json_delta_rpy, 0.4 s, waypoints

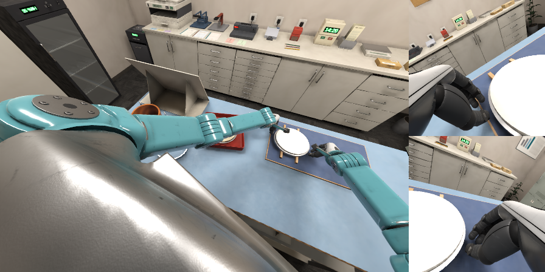R 665 -131 34, 15 28 -95, 97 -23 9, 9, tips 15 37 123, 21 59 124, 4 61 124. L 666 71 34, 15 -28 -95, -97 -22 -9, 15, tips 15 -32 124, 21 -62 126, 4 -63 126. Base. Camera 96 48 614, 42 38 -82, 67 -74 0

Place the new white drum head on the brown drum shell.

{"right": {"position": {"x": 0.7, "y": 13.7, "z": -4.7}, "rotation": {"roll": 0.0, "pitch": -0.1, "yaw": -0.1}, "grip": 0.17, "thumb": {"thumb_x": -0.6, "thumb_y": -5.5, "thumb_z": 1.4}, "index": {"index_x": 0.0, "index_y": 3.6, "index_z": 0.9}, "middle": {"middle_x": 0.0, "middle_y": 1.1, "middle_z": 1.1}}, "left": {"position": {"x": 0.3, "y": -14.7, "z": -4.3}, "rotation": {"roll": 0.0, "pitch": -0.1, "yaw": 0.0}, "grip": 0.17, "thumb": {"thumb_x": 0.0, "thumb_y": 1.0, "thumb_z": 0.2}, "index": {"index_x": 0.0, "index_y": 0.1, "index_z": 0.0}, "middle": {"middle_x": 0.0, "middle_y": 0.1, "middle_z": 0.1}}, "base": {"forward": 0.0, "left": 0.2, "turn_left": 0.0}}
